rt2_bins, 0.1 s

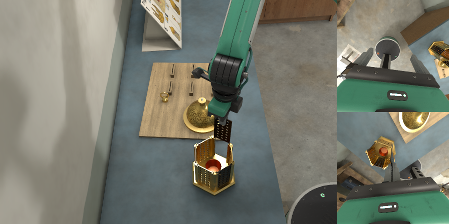R 380 -502 261, 0 -1 -100, -95 -30 0, 2. L 500 -27 400, 0 0 -100, 0 -100 0, 110. Base. Camera 788 -156 1026, -33 -50 -80, -75 65 -10

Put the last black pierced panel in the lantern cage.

0 128 128 126 129 127 128 255 128 128 128 128 128 128 0 128 128 128
